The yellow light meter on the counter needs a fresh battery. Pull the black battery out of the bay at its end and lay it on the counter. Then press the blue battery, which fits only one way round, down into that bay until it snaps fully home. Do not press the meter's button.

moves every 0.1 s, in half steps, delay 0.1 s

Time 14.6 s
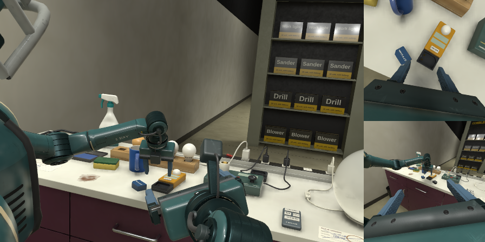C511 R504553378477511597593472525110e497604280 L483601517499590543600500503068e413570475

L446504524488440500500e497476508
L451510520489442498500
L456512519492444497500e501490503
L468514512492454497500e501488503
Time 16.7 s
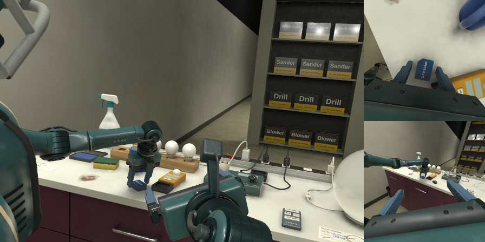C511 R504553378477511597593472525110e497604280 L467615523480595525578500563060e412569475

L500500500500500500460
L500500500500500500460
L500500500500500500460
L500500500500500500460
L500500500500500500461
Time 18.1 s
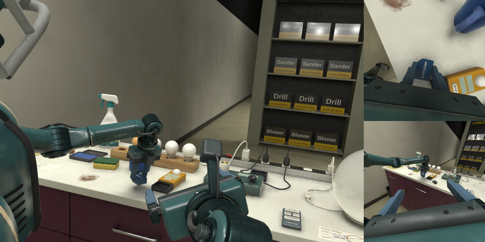C511 R504553378477511597593472525110e497604280 L467608523480595525578500563037e412567476

L500494500
hold
hold
hold
L504494501500514500500
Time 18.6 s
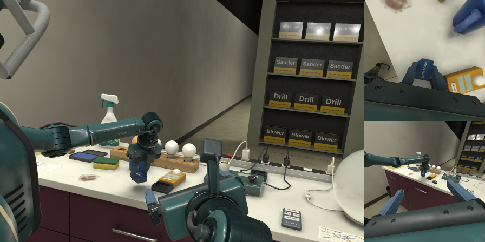C511 R504553378477511597593472525110e497604280 L467607523480595525578500563037e412566476

L511488502500532500500
L516484501500548500500
L519486500500558500500
L521486502500562500500
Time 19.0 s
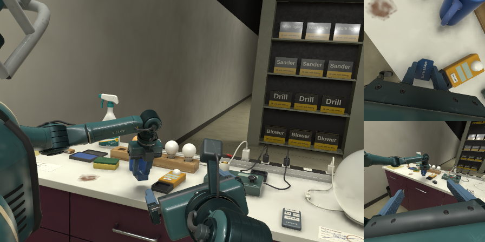C511 R504553378477511597593472525110e497604280 L471604523489595531594500533037e409565477

L522488500500562500500
L522488500500562500500
L522492500500562500500
L523492501499564497500
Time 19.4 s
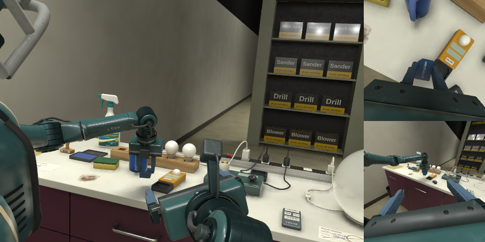C511 R504553378477511597593472525110e497604280 L476602524504595532599501486037e405563478

L523492498499564497500
L521492497500562500500
L521494497500562500500
L523496498501564498500
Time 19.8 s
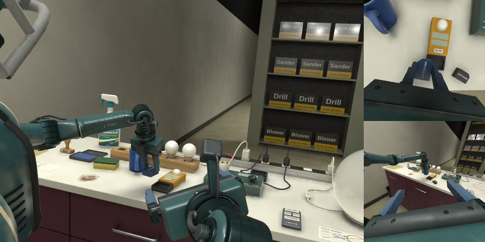C511 R504553378477511597593472525110e497604280 L481601523519595526581500441037e403562478

L521496497501564498500
L519498496500562500500
L520498494500564500500
L519498496501564498500
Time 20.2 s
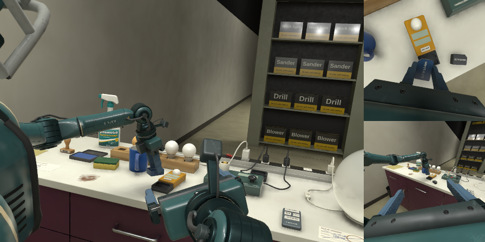C511 R504553378477511597593472525110e497604280 L485600522529595514543500410037e405562478

L518500495501562498500
L516502494500564500500
L515502495502564501500
L513506494502562501500
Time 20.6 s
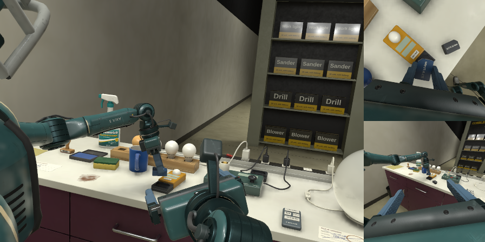C511 R504553378477511597593472525110e497604280 L489601521533595499497500400037e412561477

L512508496501560498500
L509514497501548498500
L506520499500530500500
L503518499500514500500
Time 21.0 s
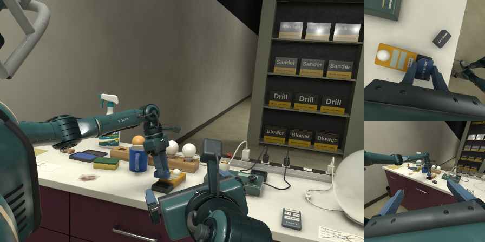C511 R504553378477511597593472525110e497604280 L491604520530594487462500408037e421560476

L502512501
L500508500
hold
hold
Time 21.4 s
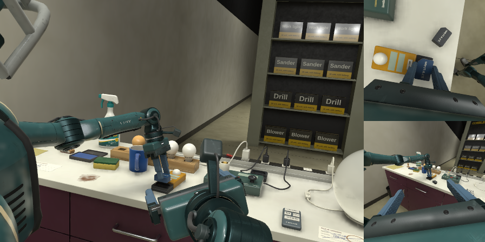C511 R504553378477511597593472525110e497604280 L491606520530594487460500408037e421560475

hold
L500510500
L500518500
L501518498
L501514498
